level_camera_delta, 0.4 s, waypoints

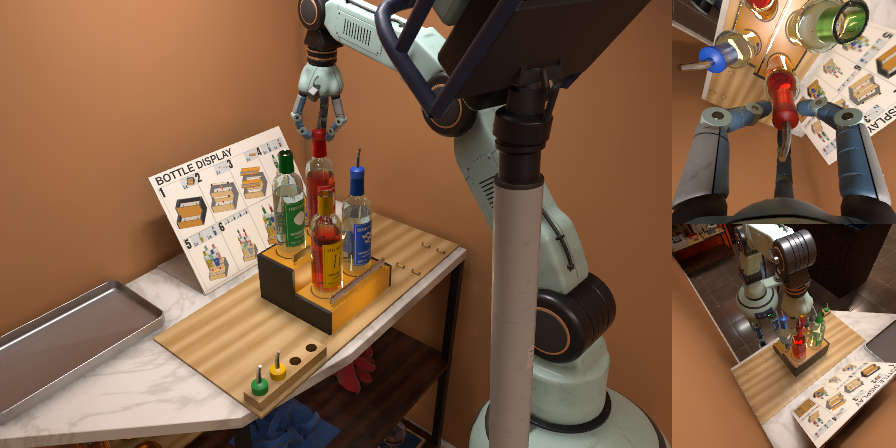R -39 430 1115, -5 100 5, -78 -7 62, 34, tips 0 -24 145, 22 13 146, -22 13 146. Base. Camera 806, 0 51 86, 100 1 0

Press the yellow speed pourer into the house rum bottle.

R500493499501500502504t500498501i502500501m499501501 B500500500
